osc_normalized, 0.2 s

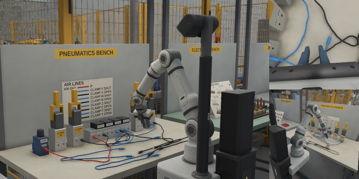R 591 -143 88, 15 -46 -88, -95 -32 1, 24. Base. Camera -955 1321 633, 74 -65 -15, -66 -75 0

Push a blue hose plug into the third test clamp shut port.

[-0.078, -0.049, -0.016, -0.010, 0.000, -0.232, 0.56, 0.000, 0.000, 0.000]
